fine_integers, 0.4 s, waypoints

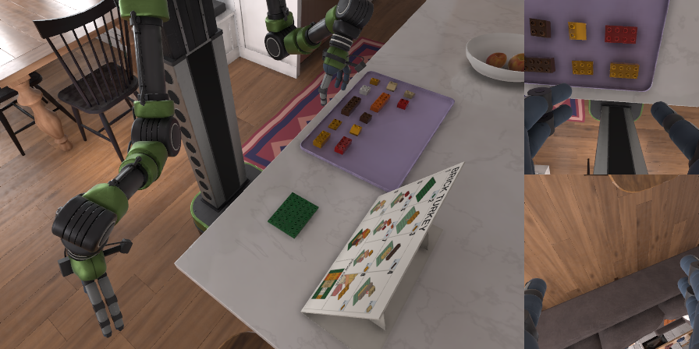R 387 -744 183, 27 -40 -88, 95 -6 32, 126, tips 0 -75 146, 12 74 147, -12 74 147. L 425 89 197, 0 -1 -100, 0 -100 1, 77, tips 0 48 146, 12 -46 147, -12 -46 147. Base. Camera 827 -681 872, -43 45 -78, 78 63 -7
38658,-74413,18307,19895,17416,-804,12610,0,-7487,14558,1152,7371,14671,-1151,7371,14671,42506,8920,19661,31365,16,19,7731,0,4804,14550,1152,-4638,14652,-1152,-4638,14652,0,0,0

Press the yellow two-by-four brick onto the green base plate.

38636,-74408,18352,19895,17416,-805,12610,0,-7483,14560,1151,7360,14675,-1152,7360,14675,42045,6674,18447,31180,27,759,7791,0,4860,14565,1152,-4602,14661,-1151,-4603,14661,-7,8,1
